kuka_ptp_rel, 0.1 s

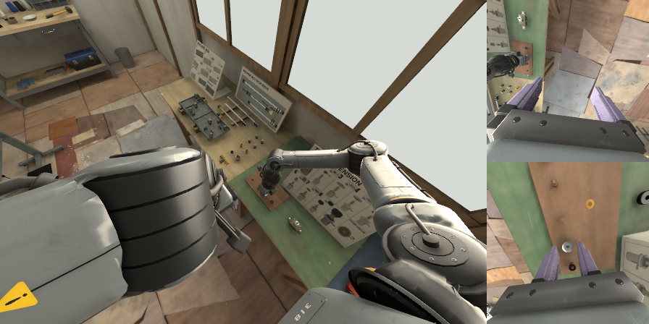R joints 44 55 -78 96 -64 -27 -58, 381 -314 49, 0 0 -100, 0 -100 0, 36. L joints 139 7 -104 117 -59 39 -155, 319 -31 490, 0 0 -100, 0 100 0, 94. Torso joints 622. Base. Camera 214 -40 879, 41 -30 -86, -60 -80 0

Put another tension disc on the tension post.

R: PTP_REL {A1 -0.21, A2 -0.24, A3 -0.13, A4 -0.49, A5 0.46, A6 -0.05, A7 -0.39}
R: GRIP(29.4)
